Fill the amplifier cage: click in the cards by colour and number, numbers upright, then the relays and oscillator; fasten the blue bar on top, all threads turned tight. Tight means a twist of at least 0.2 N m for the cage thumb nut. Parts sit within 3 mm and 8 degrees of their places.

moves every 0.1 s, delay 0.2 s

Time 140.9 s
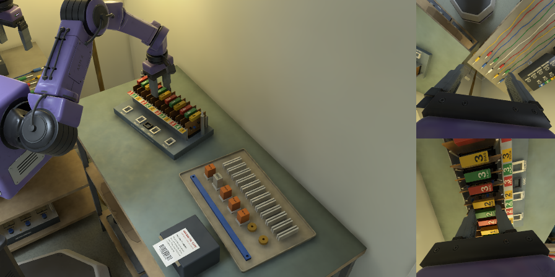C544 R465731546501600500429500430043e432628486 L347693559500600500408500540094e268634532

hold
R501513500
R501506500e497502502
R501499500
R501498500
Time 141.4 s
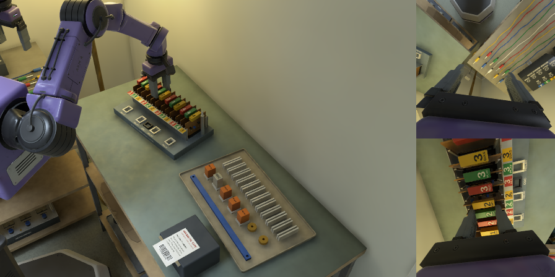C544 R464732546501600500429501430043e432628486 L347693559500600500408500540094e268634532

hold
hold
hold
hold
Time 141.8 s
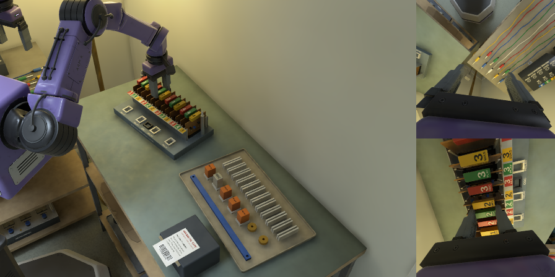C544 R464732546501600499429500430043e431628486 L347693560500600500408500540094e268635532

hold
R500500500
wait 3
R500500500500500500510
R500500500500500500509
hold
hold
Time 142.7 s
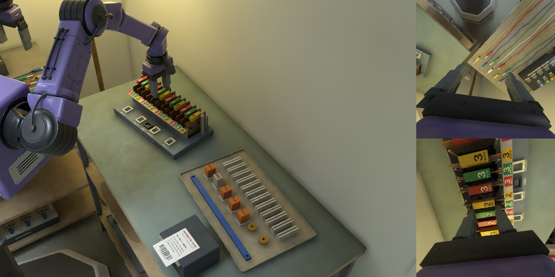C544 R465732546501600499429500430053e431628486 L347693559500600500408500540094e268634532

R500496499
R501486498
R505478492500501501500
R512475479500505501500
R520479464500513500500
